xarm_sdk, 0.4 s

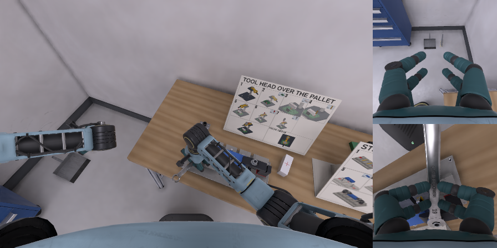R 375 -38 895, -1 -3 -100, 74 67 -3, 9, tips 19 -14 108, 19 12 107, -19 12 107, -19 -14 108. L 414 390 1029, 32 69 -65, 91 -42 0, 30, tips 18 23 131, 19 -23 131, -19 -23 131, -19 23 131. Base. Head 0 57. Camera 122 1 1588, 54 0 -84, 0 -100 0
right.set_servo_cartesian([374.9, -38.2, 895.3, -178.6, 0.7, 132.4])
right.set_gripper_position(71)
right.move_thumb(18.6, -14.0, 107.8)
right.move_index(18.6, 11.6, 107.4)
right.move_middle(-18.6, 12.5, 107.0)
right.move_ring(-18.6, -14.1, 107.8)
left.set_servo_cartesian([414.1, 389.6, 1029.4, 179.9, -49.8, 65.2])
left.set_gripper_position(230)
left.move_thumb(18.3, 22.9, 130.8)
left.move_index(18.6, -23.5, 130.6)
left.move_middle(-18.6, -22.8, 130.7)
left.move_ring(-18.6, 22.9, 130.8)
base.move(0.0, 0.0, 0.0)
head.move(0.0, 57.2)

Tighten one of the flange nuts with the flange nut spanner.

right.set_servo_cartesian([388.6, -26.7, 895.8, -178.4, 0.7, 122.0])
right.set_gripper_position(0)
right.move_thumb(18.5, -4.5, 100.6)
right.move_index(18.6, -2.0, 95.7)
right.move_middle(-18.6, -1.0, 96.6)
right.move_ring(-18.6, 1.9, 91.8)
left.set_servo_cartesian([414.5, 390.1, 1029.1, 180.0, -49.8, 65.1])
left.set_gripper_position(228)
left.move_index(18.6, -23.3, 130.5)
left.move_ring(-18.6, 22.6, 130.6)
base.move(-0.1, 0.0, 0.0)
